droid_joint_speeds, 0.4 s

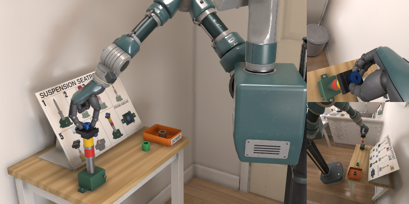R joints 142 26 -147 111 92 -28 61, 554 -69 980, -1 0 -100, 95 30 -1, 20, tips 15 29 124, 23 65 125, 6 64 124, -10 43 56, -22 42 51. Torso joints 613. Base. Camera 137 979 1469, 18 -92 -36, -98 -18 -3

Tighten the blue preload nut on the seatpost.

[-0.36, -0.11, 0.60, -0.10, -0.28, -1.45, 1.72, 0.94, 0.000, 0.000, 0.000, 0.000, 0.000, 0.000, 0.000, 0.000, 0.000, 0.000, 0.000, 0.000, 0.000, 0.000, 0.000, 0.002, 0.000, 0.000, 0.000]
